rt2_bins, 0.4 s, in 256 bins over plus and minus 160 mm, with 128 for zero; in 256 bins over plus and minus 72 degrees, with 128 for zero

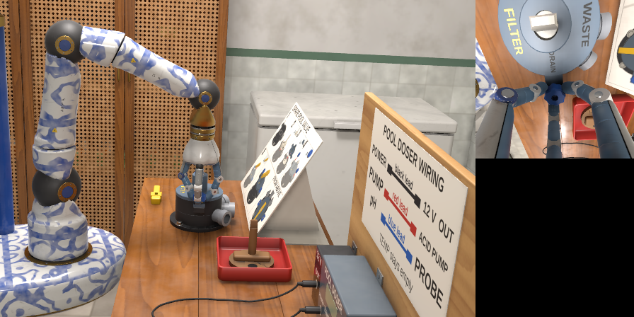R 387 -81 943, 0 1 -100, 60 -80 -1, 24, tips 0 -21 146, 18 10 146, -18 8 146. Camera -85 -1486 1507, 36 89 -30, 93 -36 6

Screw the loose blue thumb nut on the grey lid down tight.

0 128 128 128 128 128 44 238 128 128 128 128 128 128 128 128 128
